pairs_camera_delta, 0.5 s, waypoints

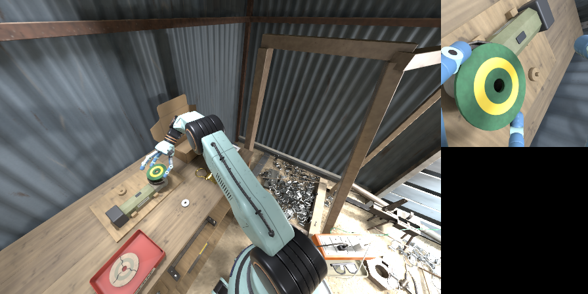R -325 111 728, -45 89 -9, -89 -45 -9, 115, tips 0 -57 150, 62 36 147, -56 36 148. Base. Camera 720, 0 -74 -67

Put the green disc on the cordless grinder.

position x=+2 y=+7 z=+8 grip=-15 thumb thumb_x=+0 thumb_y=+8 thumb_z=-1 index index_x=+0 index_y=+0 index_z=+0 middle middle_x=+9 middle_y=-9 middle_z=+1
